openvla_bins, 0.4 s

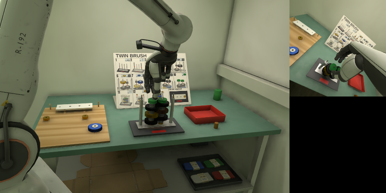R 34 -20 860, -5 93 36, -23 -36 90, 47, tips 22 33 177, 34 101 178, 9 100 178, -14 57 94, -30 55 85. Base. Camera 459, 5 -93 -36

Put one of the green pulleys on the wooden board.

127 144 135 128 128 128 83 127 128 128 128 127 128 128 127 128 128 128 128 128 128 128 128 128 128
